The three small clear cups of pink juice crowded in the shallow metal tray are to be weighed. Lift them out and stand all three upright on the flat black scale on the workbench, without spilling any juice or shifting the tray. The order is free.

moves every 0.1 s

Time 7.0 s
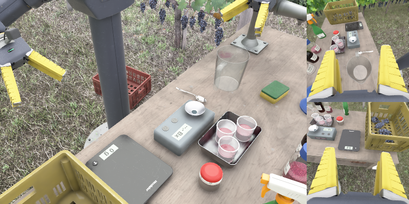C543 R427620386564557449436504424110e324631451 L572614464435545439431498572110e600590585

R500500500500500500497
R506503499
R514507497500498500490
R527512495500497501500
R538518493500495501484
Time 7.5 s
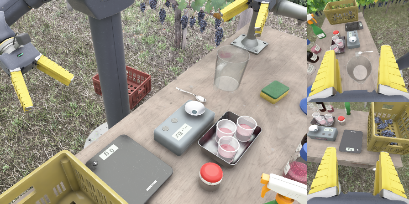C543 R435624384565558451438504422101e326631447 L571614464435545439431498572110e600590585

R547521491500494501500
R550522492500494501493
R552520494500493501500
R553519495500492501495
R551517496500492501500e527482458
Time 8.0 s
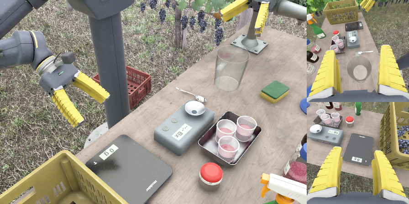C543 R462635381570559460448503415084e339626426 L571614463435545439431498572110e600590585

R547514498500493501500e526477461
R543512500500493501496e525475464
R538510500500494501500
R535508501500494500500e531514483
R534508502500494500500e536534491
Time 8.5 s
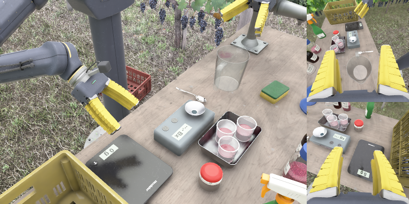C543 R482640381573560467458501409081e353620410 L571614464435545439431498572110e600590585

R540508503500492501500e545541493
R550508505500490502496e553535488
R556508507500489502500
R557507508500489502500
R556506508500489502500
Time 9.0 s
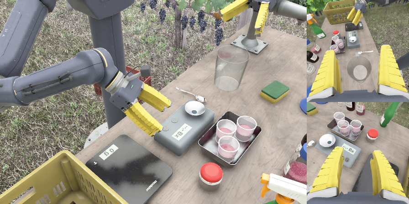C543 R509644384575563481475500403077e380636404 L571614464435545439431498572110e600590585

R555505509500489502500
R555505509500489501500
R555505509500488501497
R556505509500488502500
R555505509500489502500
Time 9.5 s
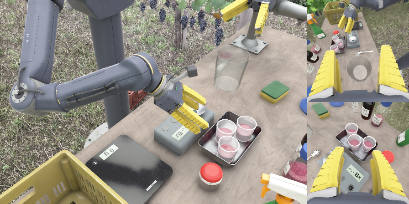C543 R538647389575566497496500400075e410638400 L572614463435545439431498572110e600590585

R555505509500489502500
R555505509500489502500
R551504508500490501500
R545504507500491501500e547495507
R533504505500494501497
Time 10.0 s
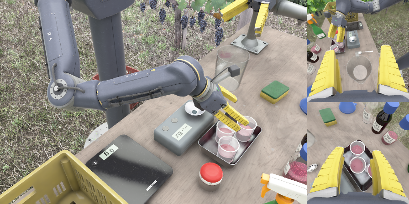C543 R564649394572568511515500401075e438635402 L571614464435545439431498572110e600590585

R522503504500496501500
R511502501
R506501500500499500500
hold
hold
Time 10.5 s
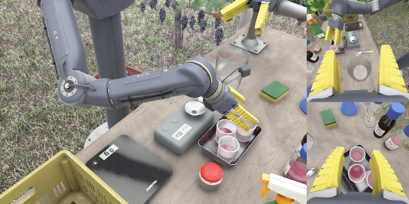C543 R569650395571569513518500402072e445633403 L572614464435545439431498572110e600590585

hold
R500500500
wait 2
R504507501
R509515501
R512521502
R512521502
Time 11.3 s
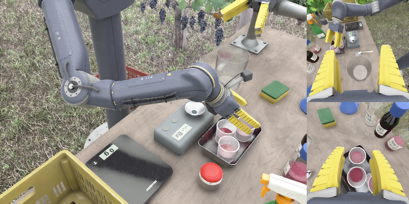C543 R571654395571569513518500402072e448635405 L572614464435545439431498572110e600590585

R511520501
R510517501
R506510501
hold
R500501500
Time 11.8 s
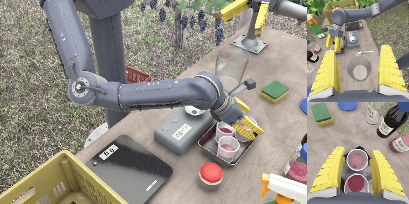C543 R576662396571569513518500402072e451638408 L571614464435545439431498572110e600590585

R500501500500500500481
hold
hold
hold
hold
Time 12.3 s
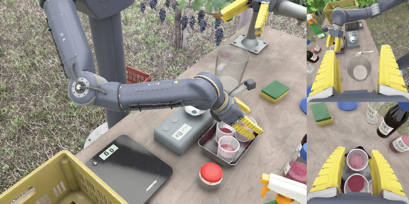C543 R576662396571569513518500402062e451638408 L572614464435545439431498572110e600590585

hold
hold
R500500500500500500497
R500500500500500500497
hold
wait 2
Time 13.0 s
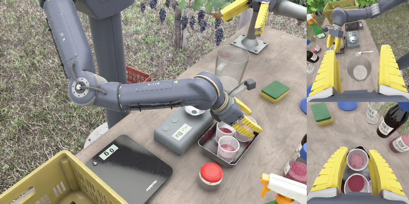C543 R576662396571569513518500402055e451638408 L572614464435545439431498572110e600590585

R500489500
R500477500
R500461500
R499451499500501500500e503479489
R492446495500504500500
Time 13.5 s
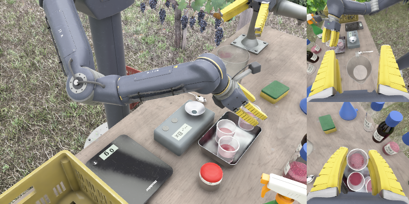C543 R575645396572569512516500401055e452631404 L572614464435545439431498572110e600590585

R484450490500508500500
R474463484500514500500
R467478480500518500500
R464491478500519500500
R464497478500519500500e470506495
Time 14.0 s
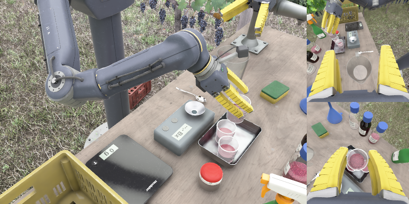C543 R560631386572569491488500401055e440626397 L572614464435545439431498572110e600590585

R464501479500519500500e470504495
R464501478500519500500e467495491
R464501477500519500500e467488489
R464501478500520500500e468484489
R464502479500520500500e471486491
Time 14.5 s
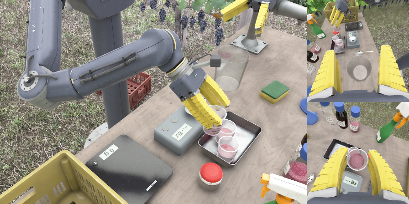C543 R541632375565568466454500411055e424623393 L572614464435545439431498572110e600590585

R463501479500519501500e471476489
R464501479501519501500e470458485
R464500478500519500500e470442483
R463501478500519500500e474438486
R462501479501520500500e480439490
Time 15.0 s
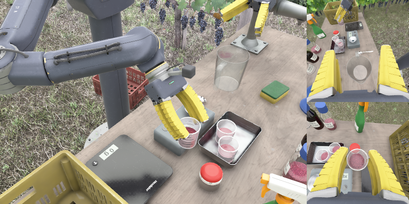C543 R523633363550568446427500432055e409601386 L572614464435545439431498572110e600590585

R462501479501520501500e485442494
R462502479501520501500e490448497
R462502479501520501500e493456499
R462502478501520501500e494463501
R463502479500519501500e496470502
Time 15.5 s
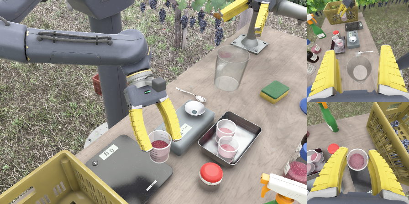C543 R503633352528568433408500462055e403576384 L571614464435545439431498572110e600590585

R464505480500519501500e497477502
R465514481500519500500e501483501
R468524482501518500500e505489500
R477535487501513501500e512494499
R486540493500508501500e518497499
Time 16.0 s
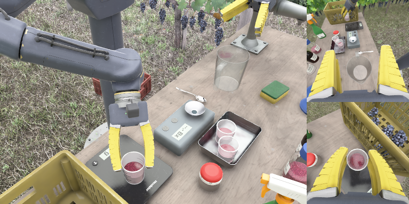C543 R488645343508569428401500489055e403569385 L571614464435545439431498572110e600590585

R493536497e518499499
R498526500e514500499
R500514501e508500500
hold
hold
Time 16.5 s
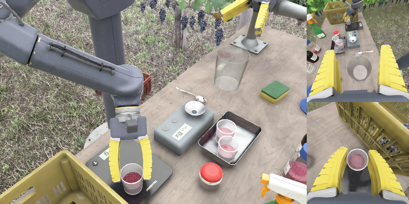C543 R487654342506568427400500491055e409568385 L572614464435545439431498572110e600590585

R500499500
R500500500
R500504500e503500500
R499509500e506499500
R500511500e507499500
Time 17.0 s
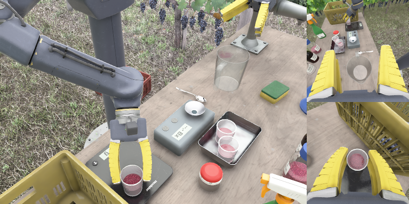C543 R486657342506569427400500491055e410568385 L572614464435545439431498572110e600590585

R500510500500500500513e507500500
R500507500e504500500
hold
hold
hold
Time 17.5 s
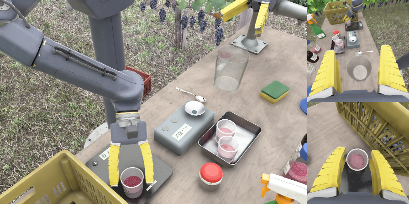C543 R486659342506569427400500491069e412568384 L572614464435545439431498572110e600590585

hold
hold
hold
R499491505
R500482511
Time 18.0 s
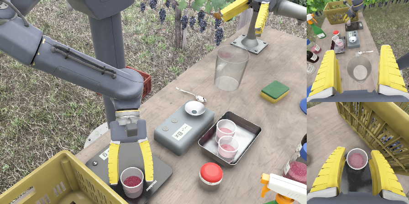C543 R486657344506568427400500491069e412568385 L572614463435545439431498572110e600590585

R505472519
R512470525500499500500
R526478529500498500500e523482503
R538491530500497500500e541488503
R547499531499497500500
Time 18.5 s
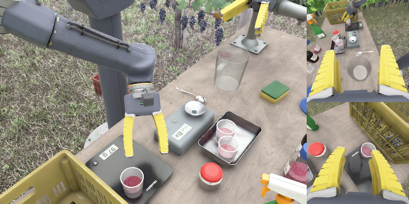C543 R498647357509568427401500488069e419559386 L572614464435545439431498572110e600590585

R547501531499497500500
R546501530499497500500
R547502530500496500503e549499510
R547502531500496500500
R547501530499496500500
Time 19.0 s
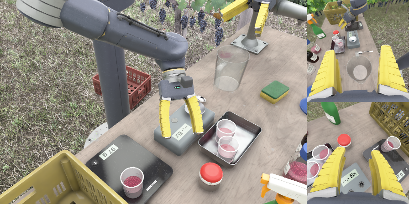C543 R523647374514567427402500482069e445559391 L572614464435545439431498572110e600590585

R546501530499496500500
R546501530499496500500
R546502530500497499500e544504520
R545505530500497499500
R541506526500497500500
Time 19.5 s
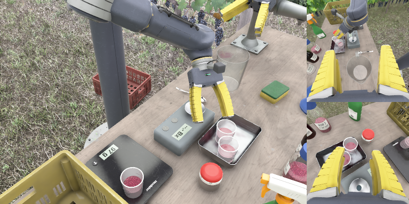C543 R546649390518566427403500476072e468562401 L572614464435545439431498572110e600590585

R534507522499497500500
R524506515
R515504510
R507503505
R503502503
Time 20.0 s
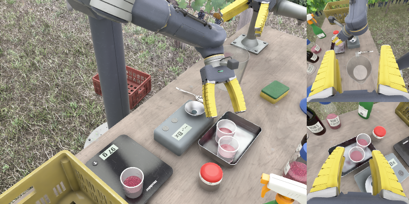C543 R555651396519566427403500474072e479566407 L572614464435545439431498572110e600590585

hold
R501500500
hold
hold
R501506496
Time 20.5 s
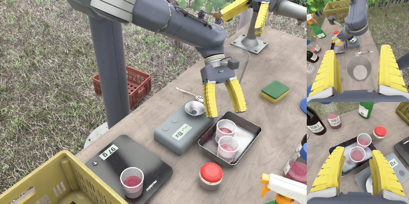C543 R556652396519566427403500474072e479566407 L572614464435545439431498572110e600590585

R502513491
R503518488
R503519488500500500488
R503517489
R502515490
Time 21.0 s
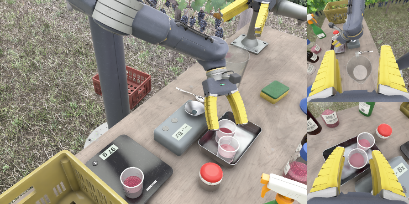C543 R557660390519566427403500474071e479573406 L572614464435545439431498572110e600590585

R502509494
hold
hold
R500499501500500500492
hold
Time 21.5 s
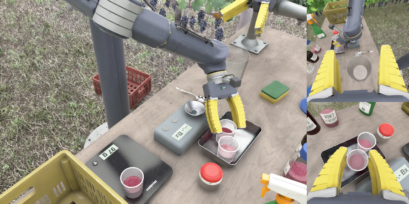C543 R558662389519566427403500474056e479575406 L572614464435545439431498572110e600590585

R500500500
R500500500500500500495
hold
hold
R500490500
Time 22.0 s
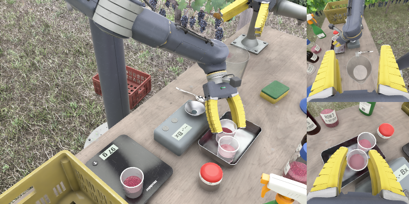C543 R558662389519566427403500474055e479575406 L572614464435545439431498572110e600590585

R500478500
R500462500
R498453498e491464498
R487453493500503500500e485463496
R474462486500507500500e478468492
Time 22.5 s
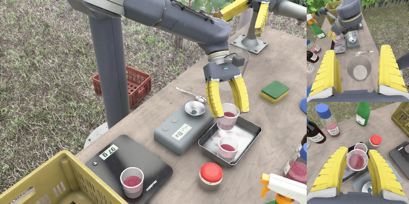C543 R554641387518566427403500477055e475561405 L572614464435545439431498572110e600590585

R460478479500510500500
R452491475500512500500
R448498474500513501500
R448498473500514501500
R449498473500514500500
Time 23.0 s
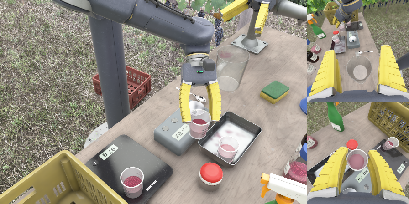C543 R532637375503566425400500496055e459554397 L572614464435545439431498572110e600590585

R449498473500514500500
R448499474500514500500
R449500474500513501500e469495491
R452505475500512501500
R458514479500511500500
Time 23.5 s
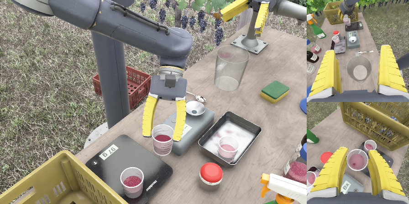C543 R504638360484566427402500521055e442553391 L572614464435545439431498572110e600590585

R473528487500507500500
R488538494
R498536499499501501500
R500526500
R501513501
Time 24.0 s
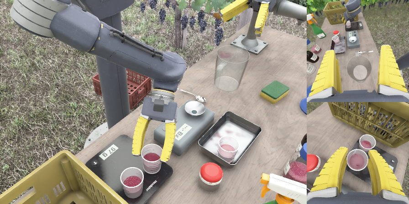C543 R498654358480565427403500526055e441564389 L572614464435545439431498572110e600590585

hold
hold
R500499500
R500500500
R500504500
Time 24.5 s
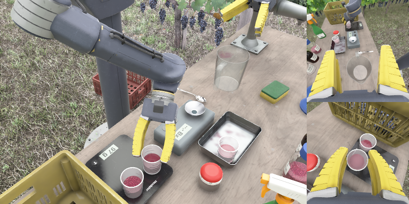C543 R498654358480566427403500526055e441564389 L572614464435545439431498572110e600590585

R500508500
R499510500
R499510500500500500513
hold
hold
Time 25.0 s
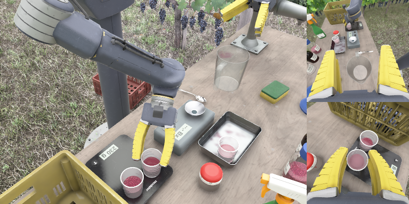C543 R498658358480566427403500526056e442567389 L572614464435545439431498572110e600590585

R500500500
hold
hold
hold
hold
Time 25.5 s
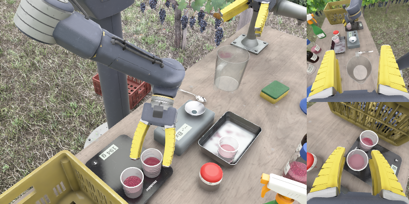C543 R498658358480566427403500526069e442567389 L572614464435545439431498572110e600590585

R501491504
R504482510500499500500
R512472517500497500500
R520470521501493500500
R532479519501488500500e513483507
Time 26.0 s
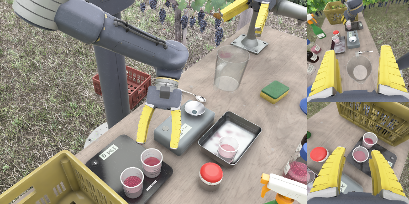C543 R503648364484566427402500521069e443560390 L572614464435545439431498572110e600590585

R539493514501484500500e517493506
R544502512501482500500
R545502511501481500503
R544502511501481500500
R545503511502480500500
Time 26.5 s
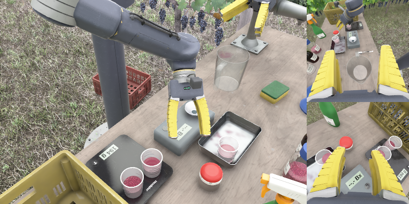C543 R527647371509567427401499486069e452560393 L572614464435545439431498572110e600590585

R547504512502480500500
R548505512501481499500
R546507511501485499500
R541508510501488499500e520510507
R530507507500492499500
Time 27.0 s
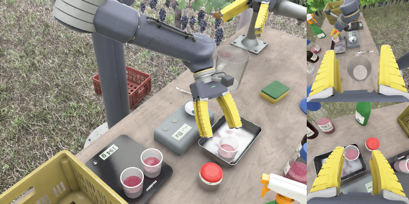C543 R550650378529569434408500460073e460565396 L572614463435545439431498572110e600590585

R519505505500496500500
R509504502500498500500
R505502501
hold
hold
